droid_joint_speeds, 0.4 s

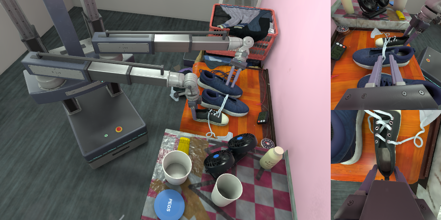R joints -49 177 155 -1 -78 5, 570 416 33, 15 15 -98, 69 -72 0, 48. L joints 57 180 179 52 -111 90, 559 645 126, 43 -69 -58, -74 -64 22, 20. Torso joints 356. Camera 1034 -57 912, -52 31 -80, 53 85 -1

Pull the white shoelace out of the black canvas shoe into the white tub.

[0.00, 0.000, 0.000, 0.00, 0.00, 0.00, 0.51, -0.26, -0.016, -0.016, -0.06, 0.09, 0.21, 0.73, 0.000]
